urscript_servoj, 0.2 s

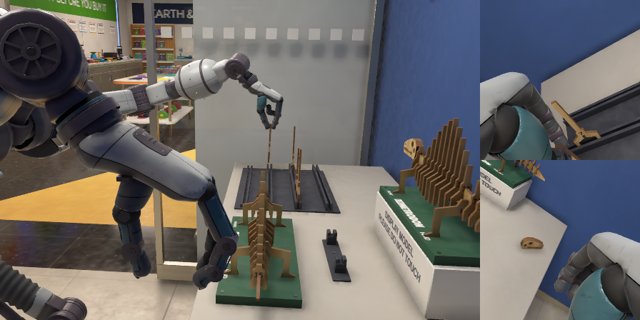R joints 124 87 -63 112 83 -79 24, 652 -518 249, 0 -1 -100, 100 0 0, 50, tips 22 23 153, 30 93 155, 6 94 154. L joints 111 78 -56 95 72 -73 25, 769 592 200, 6 1 -100, -99 -16 -6, 0, tips 21 -46 153, 25 -67 155, 9 -54 80. Torso joints 283. Base. Camera 754 -917 489, -6 96 -28, 100 7 1
servoj([2.1583, 1.5174, -1.1079, 1.9483, 1.4493, -1.3783, 0.4274]) # right
rq_move(147) # right
set_thumb([0.022, 0.023, 0.153]) # right
set_index([0.030, 0.093, 0.155]) # right
set_middle([0.006, 0.094, 0.154]) # right
servoj([1.9293, 1.3603, -0.9697, 1.6635, 1.2498, -1.2658, 0.4361]) # left
rq_move(255) # left
set_thumb([0.021, -0.046, 0.153]) # left
set_index([0.025, -0.067, 0.155]) # left
set_middle([0.009, -0.054, 0.080]) # left
set_torso([0.283])
set_base([0.000, 0.000, 0.0000])

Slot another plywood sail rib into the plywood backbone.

servoj([2.1615, 1.5158, -1.1052, 1.9470, 1.4506, -1.3824, 0.4272]) # right
set_index([0.030, 0.094, 0.155]) # right
servoj([1.9910, 1.3306, -0.9839, 1.7071, 1.3082, -1.2991, 0.3840]) # left
set_thumb([0.022, -0.054, 0.151]) # left
set_index([0.026, -0.060, 0.153]) # left
set_middle([0.009, -0.055, 0.079]) # left
set_torso([0.281])
